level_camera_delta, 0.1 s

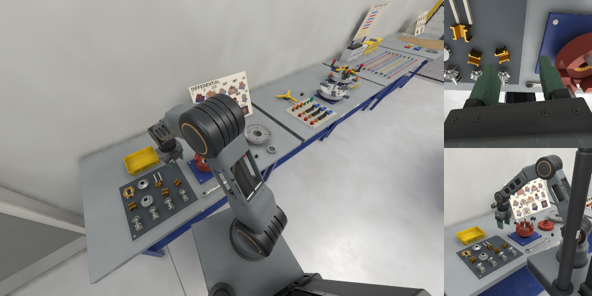R -224 575 397, 0 100 1, 66 -1 75, 55. Base. Camera 1564, 0 77 63, 100 0 0

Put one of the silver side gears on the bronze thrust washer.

R444520477499488501500 B500500500
